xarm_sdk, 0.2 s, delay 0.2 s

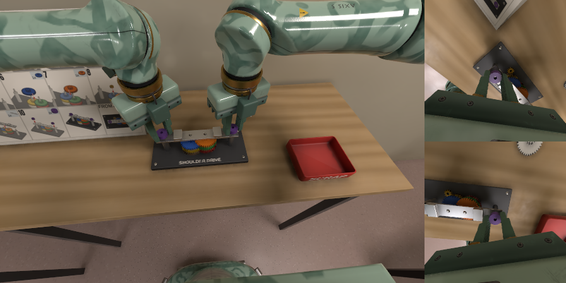R 459 -78 86, 0 0 -100, 34 -94 0, 23. L 458 91 85, 1 0 -100, 60 -80 0, 24. Base. Camera 201 -6 403, 57 -5 -82, -9 -100 0
right.set_servo_cartesian([459.4, -77.6, 86.2, 180.0, -0.1, 19.8])
right.set_gripper_position(179)
left.set_servo_cartesian([457.9, 91.3, 85.4, 179.9, -0.4, 36.5])
left.set_gripper_position(188)
base.move(0.0, 0.0, 0.0)

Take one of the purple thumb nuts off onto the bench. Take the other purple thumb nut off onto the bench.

right.set_servo_cartesian([460.3, -79.3, 87.1, 180.1, 0.0, 72.7])
right.set_gripper_position(117)
left.set_servo_cartesian([459.7, 90.1, 86.7, 179.8, -0.1, 89.5])
left.set_gripper_position(114)
base.move(0.0, -0.1, 0.0)
